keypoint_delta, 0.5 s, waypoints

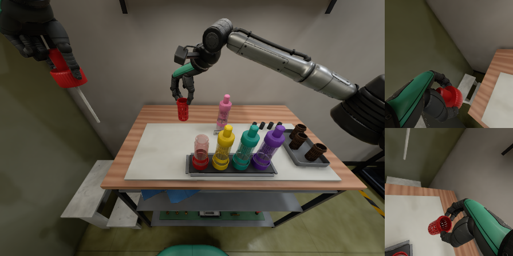R -32 230 415, -1 100 2, -74 -2 67, 33, tips 15 22 125, 25 72 125, 6 69 125, -10 43 56, -22 42 51. L -297 103 322, 0 100 -1, 87 -1 -50, 50, tips 15 -14 124, 23 -78 125, 6 -80 126, -10 -43 56, -22 -42 51. Base. Head 0 38. Camera 521, 0 67 75, 100 0 0

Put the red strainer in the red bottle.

R561505416492499509512500486t502517497i498489498m500493498r500500500l500500500 L500500500487500507513499492t504455485i498521496m501526491r500500500l500500500 B500500500
